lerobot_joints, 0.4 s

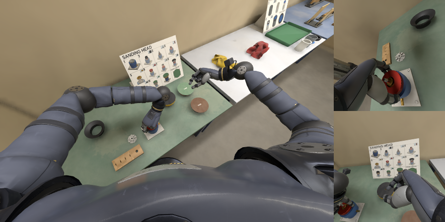R joints 22 58 -26 105 97 -51 18, 501 -202 242, -19 71 -68, 97 26 0, 5, tips 16 33 125, 16 62 125, 7 44 75, -10 40 66, -21 39 60. L joints 69 8 -102 85 91 -104 -145, 372 48 85, 0 0 -100, 69 -73 0, 63, tips 15 -4 124, 24 -83 126, 6 -82 126, -10 -42 56, -22 -42 51. Torso joints 856. Base. Camera 115 -10 689, 48 -7 -87, -14 -99 0
{"right_j1.pos": 22.4, "right_j2.pos": 58.1, "right_j3.pos": -26.0, "right_j4.pos": 105.4, "right_j5.pos": 96.8, "right_j6.pos": -50.7, "right_j7.pos": 17.8, "right_grip.pos": 5, "right_thumb_x.pos": 15.6, "right_thumb_y.pos": 32.5, "right_thumb_z.pos": 124.7, "right_index_x.pos": 15.6, "right_index_y.pos": 61.5, "right_index_z.pos": 125.4, "right_middle_x.pos": 6.6, "right_middle_y.pos": 43.7, "right_middle_z.pos": 74.5, "right_ring_x.pos": -9.7, "right_ring_y.pos": 40.1, "right_ring_z.pos": 65.8, "right_little_x.pos": -21.3, "right_little_y.pos": 39.4, "right_little_z.pos": 59.7, "left_j1.pos": 68.8, "left_j2.pos": 8.3, "left_j3.pos": -102.4, "left_j4.pos": 85.4, "left_j5.pos": 91.0, "left_j6.pos": -104.1, "left_j7.pos": -144.6, "left_grip.pos": 66, "left_thumb_x.pos": 15.2, "left_thumb_y.pos": -4.0, "left_thumb_z.pos": 124.4, "left_index_x.pos": 23.8, "left_index_y.pos": -82.8, "left_index_z.pos": 125.6, "left_middle_x.pos": 6.4, "left_middle_y.pos": -82.1, "left_middle_z.pos": 125.6, "left_ring_x.pos": -10.3, "left_ring_y.pos": -42.3, "left_ring_z.pos": 55.8, "left_little_x.pos": -21.9, "left_little_y.pos": -41.9, "left_little_z.pos": 50.9, "t1.pos": 855.6, "forward.pos": 0.0, "left.pos": 0.0, "turn_left.pos": 0.0}

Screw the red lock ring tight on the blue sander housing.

{"right_j1.pos": 22.4, "right_j2.pos": 58.1, "right_j3.pos": -26.0, "right_j4.pos": 105.4, "right_j5.pos": 96.9, "right_j6.pos": -50.7, "right_j7.pos": 17.8, "right_grip.pos": 5, "right_thumb_x.pos": 15.6, "right_thumb_y.pos": 32.3, "right_thumb_z.pos": 124.8, "right_index_x.pos": 15.7, "right_index_y.pos": 61.6, "right_index_z.pos": 125.9, "right_middle_x.pos": 6.6, "right_middle_y.pos": 43.7, "right_middle_z.pos": 74.6, "right_ring_x.pos": -10.0, "right_ring_y.pos": 40.9, "right_ring_z.pos": 65.2, "right_little_x.pos": -21.1, "right_little_y.pos": 39.4, "right_little_z.pos": 59.8, "left_j1.pos": 71.6, "left_j2.pos": 6.1, "left_j3.pos": -107.0, "left_j4.pos": 87.9, "left_j5.pos": 88.2, "left_j6.pos": -104.4, "left_j7.pos": -153.3, "left_grip.pos": 78, "left_thumb_x.pos": 14.7, "left_thumb_y.pos": 3.2, "left_thumb_z.pos": 124.4, "left_index_x.pos": 23.7, "left_index_y.pos": -91.4, "left_index_z.pos": 125.5, "left_middle_x.pos": 6.3, "left_middle_y.pos": -91.4, "left_middle_z.pos": 125.8, "left_ring_x.pos": -10.2, "left_ring_y.pos": -41.8, "left_ring_z.pos": 56.8, "left_little_x.pos": -21.2, "left_little_y.pos": -41.3, "left_little_z.pos": 51.8, "t1.pos": 855.2, "forward.pos": 0.1, "left.pos": 0.0, "turn_left.pos": 0.0}
